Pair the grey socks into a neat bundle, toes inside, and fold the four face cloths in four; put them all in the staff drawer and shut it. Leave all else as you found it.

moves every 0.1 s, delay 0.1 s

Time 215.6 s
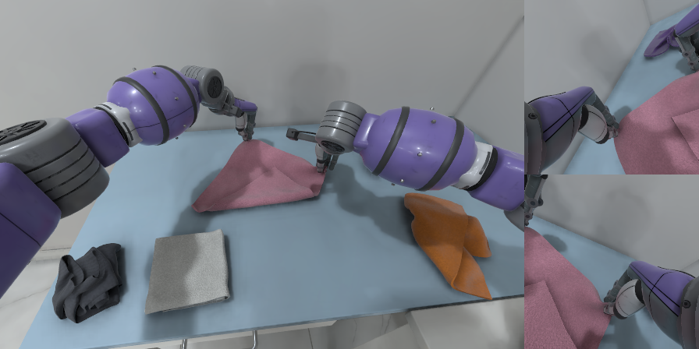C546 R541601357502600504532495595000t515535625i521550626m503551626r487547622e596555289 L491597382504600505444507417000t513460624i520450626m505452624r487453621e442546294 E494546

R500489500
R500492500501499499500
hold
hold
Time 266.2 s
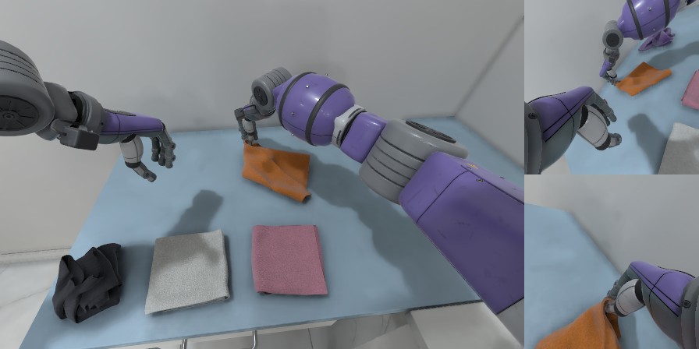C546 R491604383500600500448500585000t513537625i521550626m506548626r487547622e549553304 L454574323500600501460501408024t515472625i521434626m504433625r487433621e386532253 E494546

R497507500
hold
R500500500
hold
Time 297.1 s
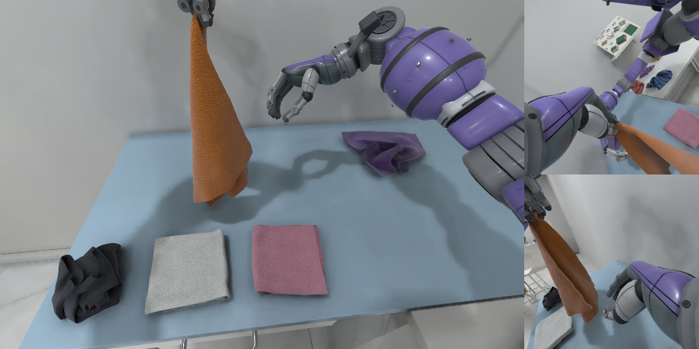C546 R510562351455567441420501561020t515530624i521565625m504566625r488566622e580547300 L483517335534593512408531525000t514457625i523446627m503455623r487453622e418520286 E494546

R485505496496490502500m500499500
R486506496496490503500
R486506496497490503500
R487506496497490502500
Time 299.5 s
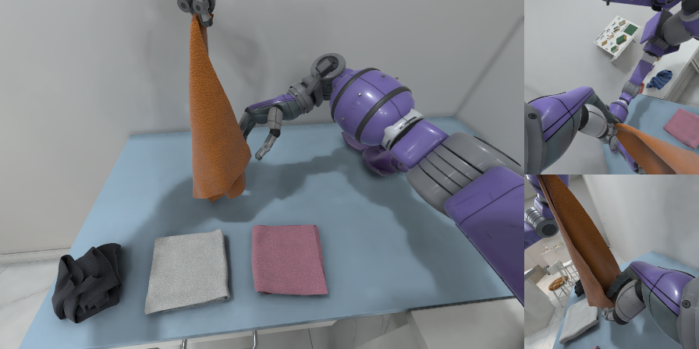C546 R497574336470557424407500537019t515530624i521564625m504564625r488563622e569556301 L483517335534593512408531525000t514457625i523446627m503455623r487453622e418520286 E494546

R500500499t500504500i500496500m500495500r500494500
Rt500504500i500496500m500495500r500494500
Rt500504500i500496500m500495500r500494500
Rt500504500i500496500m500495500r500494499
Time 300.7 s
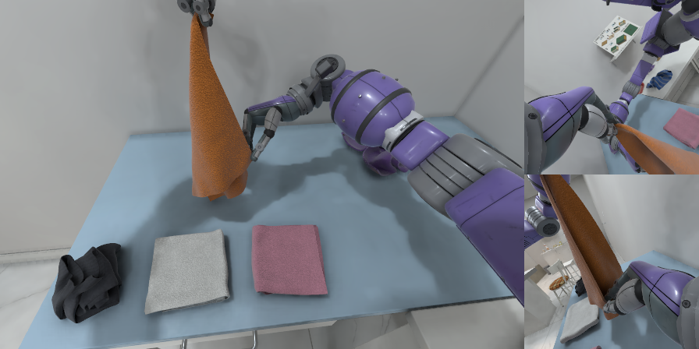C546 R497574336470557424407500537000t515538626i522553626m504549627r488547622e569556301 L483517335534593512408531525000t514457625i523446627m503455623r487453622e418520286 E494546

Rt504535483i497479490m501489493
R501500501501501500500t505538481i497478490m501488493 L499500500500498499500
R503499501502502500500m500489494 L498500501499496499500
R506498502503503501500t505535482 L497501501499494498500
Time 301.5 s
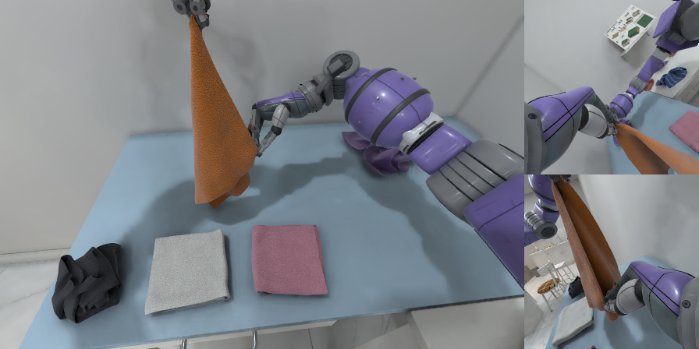C546 R500572338462563432411495545000t514540625i522549625m505548626r488547622e577557298 L480517336536592514407535507000t513456625i523446627m503455623r487453622e412523282 E494546

R510494503505507501500 L494502501497487497500e483503488
R509493503505507501500 L494503501497488497500
R510493503506507501500 L494503501496487497500
R510494503506507501500 L494503501496487497500
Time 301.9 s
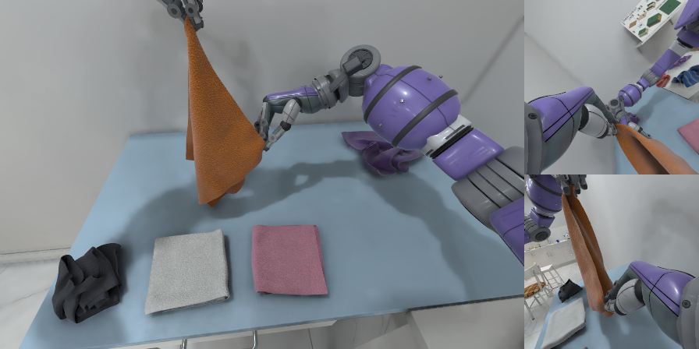C546 R504570339455568442416490553000t514540625i522549625m505548626r488547622e585557295 L478518337537591517409539487000t513456625i523446627m503455623r487453622e405524277 E494546

R509493502505507501500 L494502501497487497500
R508491501506507500500t505535482 L494503500498487497500
R509491501507508499500 L494503500499487497500
R509491501508508498500 L494503500500487498500
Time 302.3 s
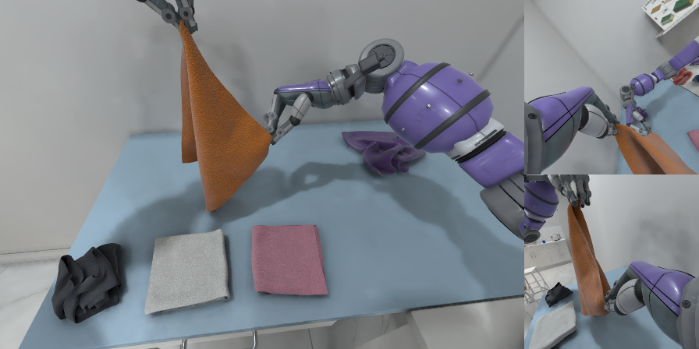C546 R508567340449573454422484561000t514540625i522549625m505548626r488547622e593556291 L475520337537590521415542468000t513456624i523446627m503455623r487453622e400526272 E494546

R509491501508509498500 L493504500500487498500
R509490501507509498500 L493504500500487498500e488498486
R508490500507509497500 L493504500500487498500e488496485
R508489500508509497500 L494504500500487498500
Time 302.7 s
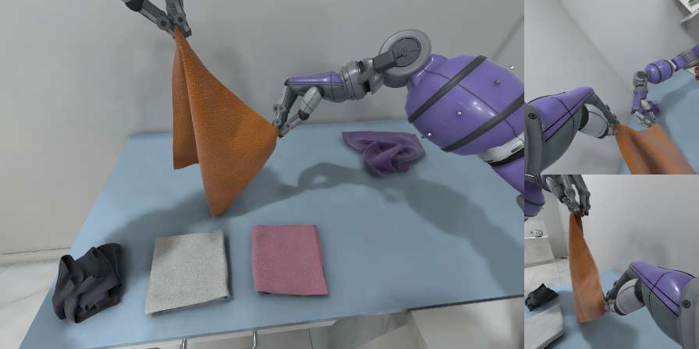C546 R512563342447579470430480569000t514540625i522549625m505548626r488547622e600554286 L472521338535589528425545452000t513456624i523446627m503455623r487453622e394525265 E494546

R508489500508509497500 L494505500500487498500
R508488501508509498500 L494505500500486498500
R506489500507509498500 L493505500500486498500
R505488500508509497500e512487492 L494505499499487498500
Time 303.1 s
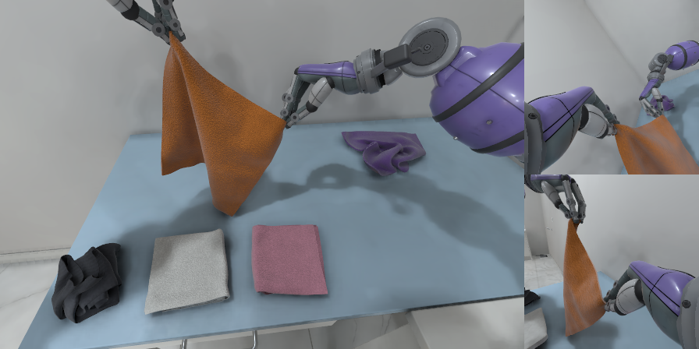C546 R515558342447584487439474575000t514541625i522549625m505549626r488547622e606550282 L469523338531588535437547437000t513456624i523446627m503454623r487453622e391525260 E494546

R505488500508509497500 L494505499499487498500
R504488500507509497500 L495506500500487498500
R503488500507510496500 L495507500500487499500
R502487500507510495500m500488493 L495506500500487500500
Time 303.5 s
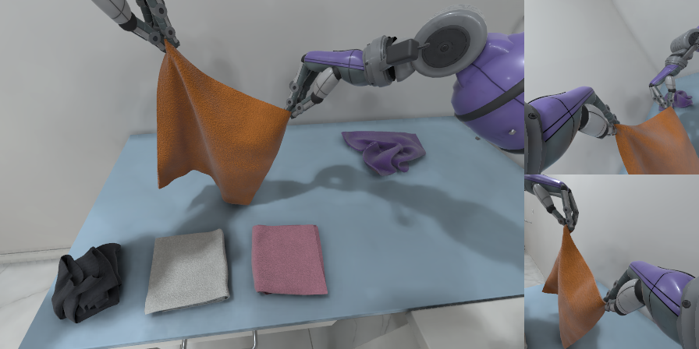C546 R517553343451587504449468580000t514541625i522549625m505549626r488547622e609545280 L467526338526588540452548426000t513455624i523446627m503454623r487453622e389525257 E494546

R502487499508510495500 L495506500501487500500
R502487499508510496500 L496506500501487500500
R501486499507511496500 L496507499501487500500
R501485500507511495500 L496507499501487500500
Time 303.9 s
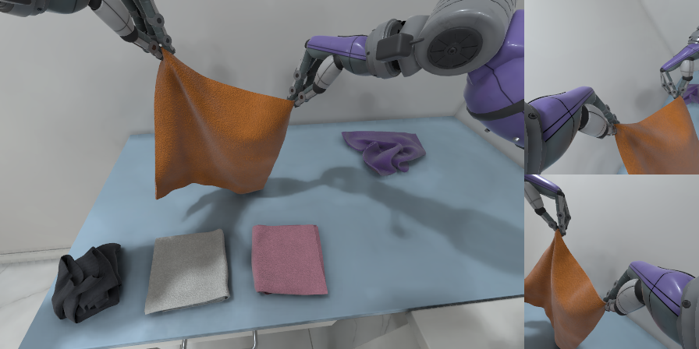C546 R518547343458589521459462583000t514541625i522549625m505549626r488547622e610543280 L465529338518587545467549419000t512455624i523446627m503454623r487453622e389525257 E494546

R500484500508510495500 L495507500500487500500e503498504
R500484500508510495500 L496508500500487500500e502498504
R500485499507510495500 L497507500501488500500e504500506
R500486499506509496500 L497506500501489500500e504499506
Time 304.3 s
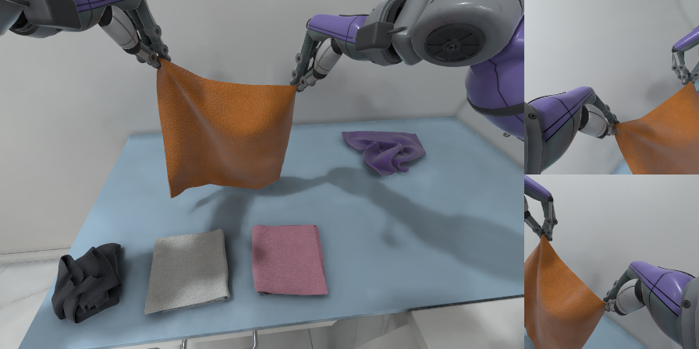C546 R518540344469588537469454584000t514541625i522549625m505549626r488547622e607540284 L462532338509587549483550415000t512455624i523446627m503454623r487453622e390525259 E494546

R500487500506508496500 L498506500501490500500
R499490500505506497500 L498505500501492500500
R499494499503504498500 L499503499500495500500
R500497499501502499500
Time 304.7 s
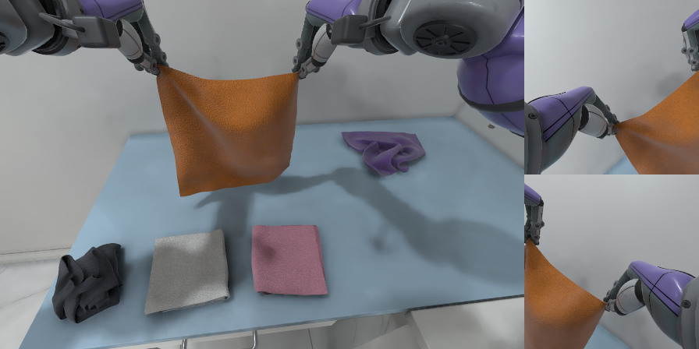C546 R519536344477586545475450583000t514541625i522549625m505549626r488547622e604538287 L461534338504586551494551414000t512455624i523446627m503454623r487453622e391525261 E494546

L500500500500499500500
hold
R500500501
hold
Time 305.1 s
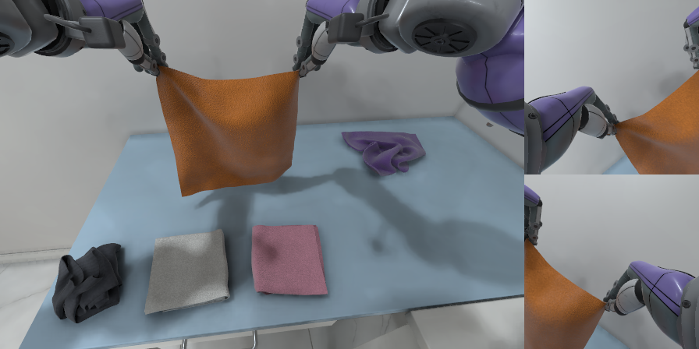C546 R519536344477586545475450583000t514541625i522549625m505549626r488547622e603538287 L461534338504586551495551414000t512455624i523446627m503454623r487453622e391525261 E494546

R500500500
hold
hold
hold
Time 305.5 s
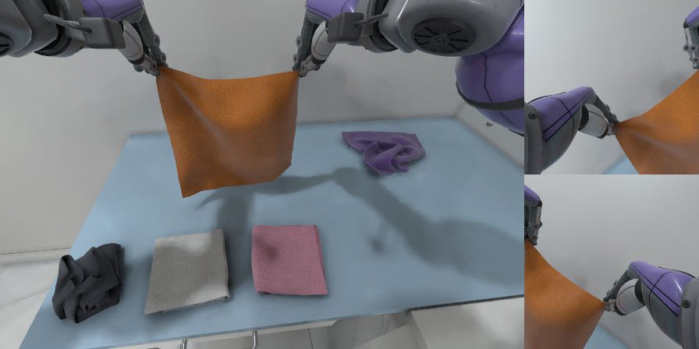C546 R519535344477586545475450583000t514541625i522549625m505549626r488547622e603538287 L461534338504586551494551414000t512455624i523446627m503454623r487453622e391525261 E494546

hold
hold
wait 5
R500500503 L500501503
R500500507500501499500 L499501506499500500500
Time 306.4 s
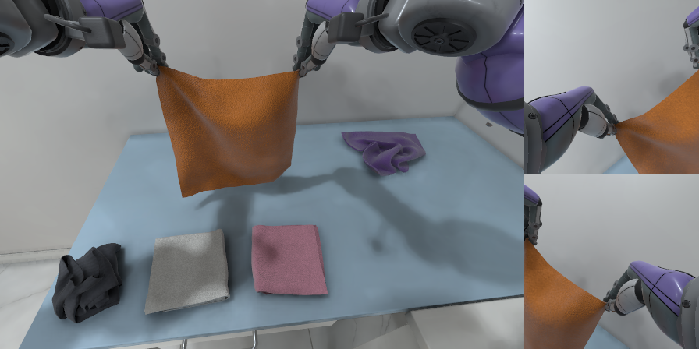C546 R519536344477586545475450583000t514541625i522549625m505549626r488547622e603538287 L461534338504586551494551414000t512455624i523446627m503454623r487453622e392525261 E494546

R500500511 L499501511
R501500514500501499500 L499500514
R501500517500501499500 L499501517500499500500
R501500519500502498500 L498501518499499500500
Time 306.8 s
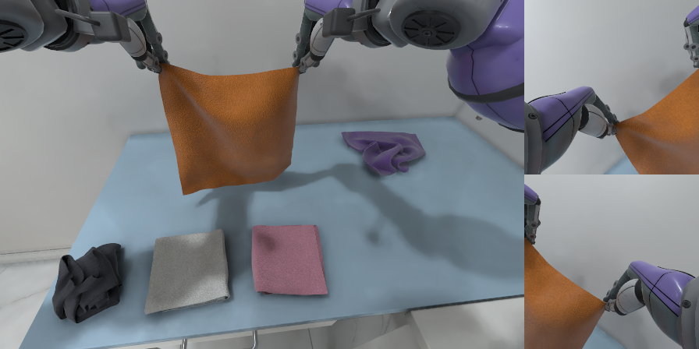C546 R519536349479587546476450583000t514541625i522549625m505549626r488547622e601538289 L461534343503587550495550413000t512455624i523446627m503454623r487453622e393525264 E494546

R501500520 L498501520499499500500
R500500520500502499500 L498501520
R501500520500502498500 L498501520500499500500
R501499520 L498500519
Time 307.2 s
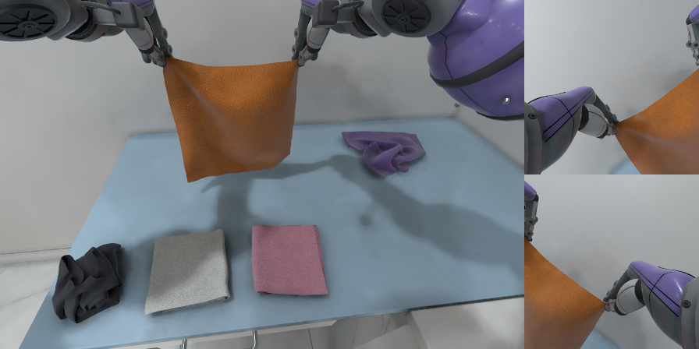C546 R519536358482587546477451584000t514541625i522549625m505549626r488547622e597538292 L460535351503587549496549413000t512455624i523446627m503454623r487453622e396526268 E494546

R501499521500501499500e493495506 L498501520499499500500e508497506
R501500520500502498500 L498501519
R501500520500502498500 L498500519
R501500519500502499500 L498501519500499500500
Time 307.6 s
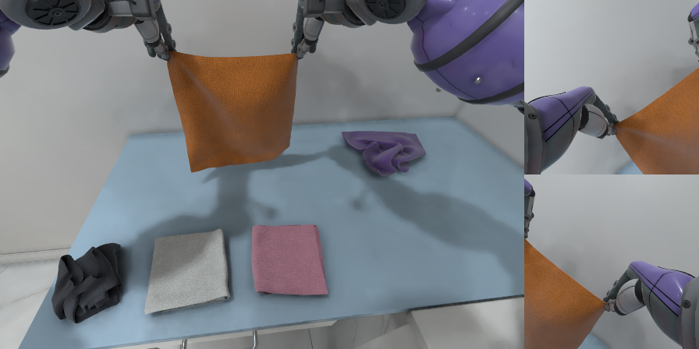C546 R520535367486588546477452585000t514541625i522549625m505549626r488547622e594536295 L459535360502588548497548412000t512455624i523446627m503454623r487453622e399525271 E494546

R501500518500501499500 L498501518499499500500
R501500515500501499500 L498500515
R501500512500501499500 L498500511
R500500508 L499500508
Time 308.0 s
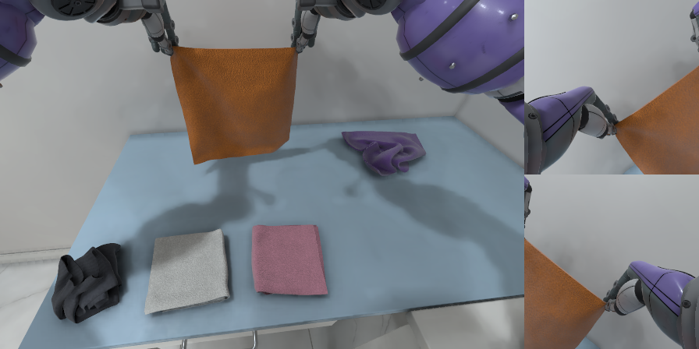C546 R520535374488588545478453586000t514541625i522549625m505549626r488547622e590536297 L458535367502589546497546411000t512455624i523446627m503454623r487453622e402525274 E494546

R500500504
L500500501
hold
hold
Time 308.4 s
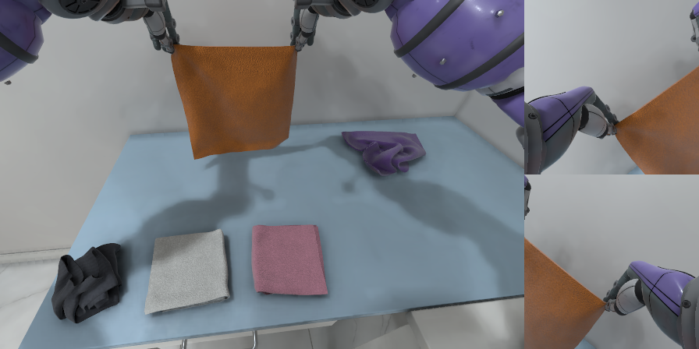C546 R520535376488588545478453586000t514541625i522549625m505549626r488547622e590536297 L458536369502588547497547412000t512455624i523446627m503454623r487453622e403525275 E494546

hold
R501503502 L500503502
R500507505499500499500 L499507505499500500500
R500512507498500499500 L499512507498500501500
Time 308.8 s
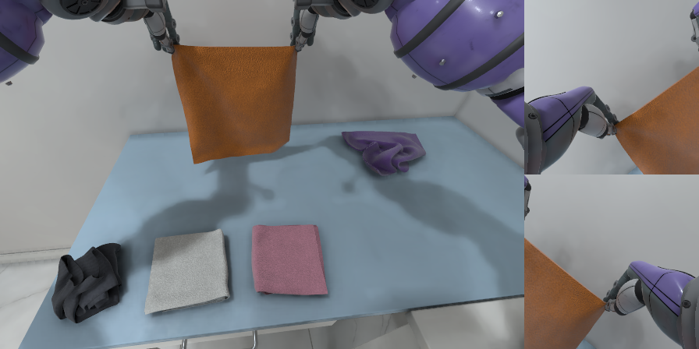C546 R520536376488588545478453586000t514541625i522549625m505549626r488547622e590537297 L458536369502588547497547412000t512455624i523446627m503454623r487453622e403526275 E494546

R499515507498500499500 L499515508498499501500
R500518506497500499500 L499517507498499500500
R501517504 L499517504497500500500
R500515498498500500500 L499515498497500500500e499501499
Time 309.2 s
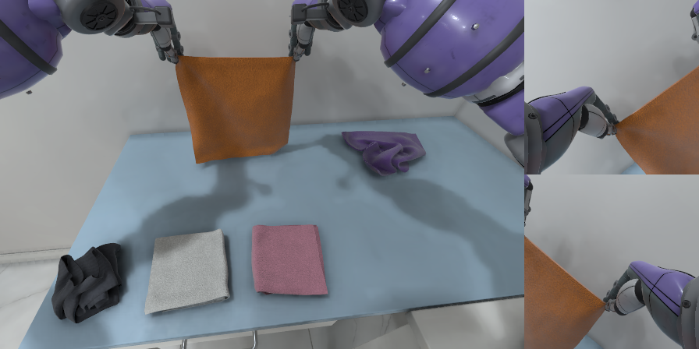C546 R520543379490590542477457587000t514541625i522549625m505549626r488547622e588539297 L457543372501590544498544410000t512455624i523446627m503454623r487453622e404529276 E494546

R501514493497501499500 L500514493498500500500
R502511486497501499500 L501511486498500500500
R502511481497500499500 L502511481497500500500
R502510478 L502509478497500500500
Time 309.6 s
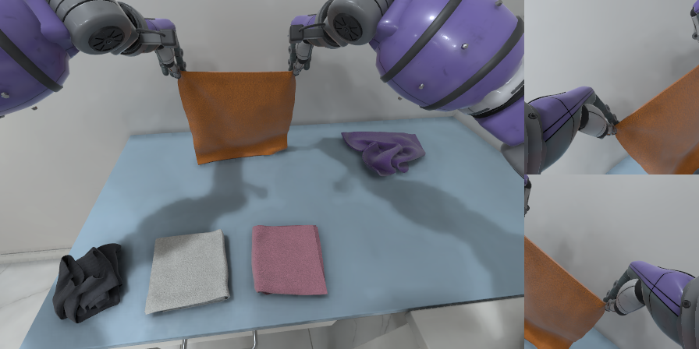C546 R520549375491592539478460589000t514541625i522549625m505549626r488547622e591542296 L458549368501592540498540408000t512455624i523446627m503454623r487453622e402530274 E494546

R503510478498500500500e512501493 L502510478497500500500
R502510480497500500500 L502510480497500501500
R502510481496500499500 L502510481497500500500
R502509482496500499500 L502510482497500500500e495498494
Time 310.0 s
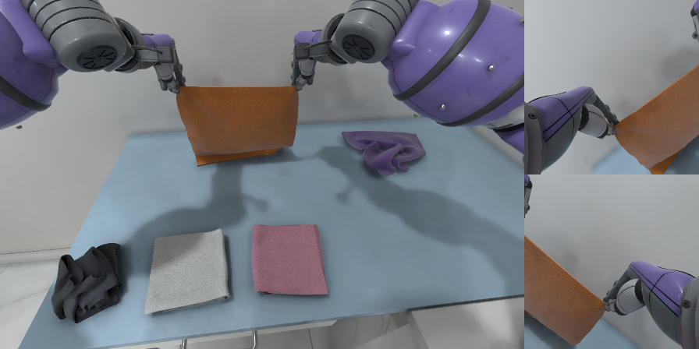C546 R521553366491593536477463590000t514541625i522549625m505549626r488547622e596542293 L459553359501593537497537407000t512455624i523446627m503454623r487453622e399532271 E494546

R502510482496500499500 L502510482496500500500
R501511482497500499500 L502510482496500500500
R502511482497500499500 L502512482497500500500
R502511483497500499500 L501511483497500500500
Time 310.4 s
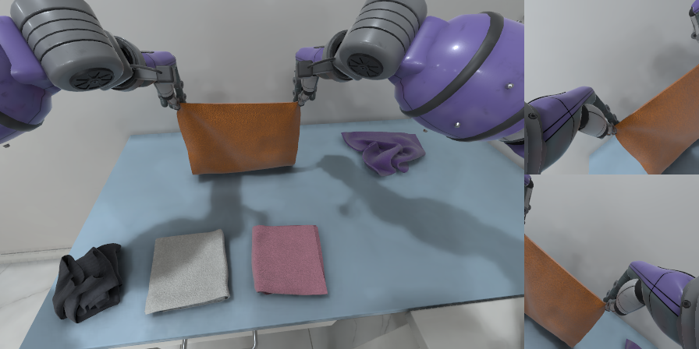C546 R522558358493595531477468592000t514541625i522549625m505549626r488547622e598544291 L459558351501595532498532405000t512455624i523446627m503454623r487453622e396532269 E494546

R502511483497500499500 L502511483497500500500
R502512483497500499500 L502512483497500501500
R502512482497500500500 L502512483497500501500
R501513483497500500500 L501513483497500500500
